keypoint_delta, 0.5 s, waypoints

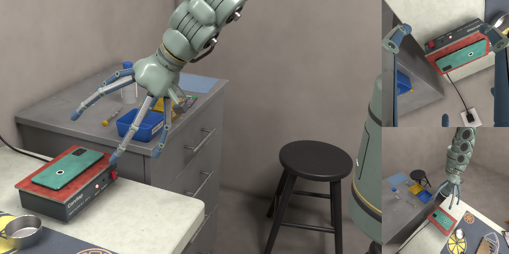R -149 410 821, -56 81 18, -80 -58 15, 182, tips 0 -100 192, 95 -31 192, 59 81 191, -59 81 191, -95 -31 191. Camera 580, 1 45 90, 100 -1 0

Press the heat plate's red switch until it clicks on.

done
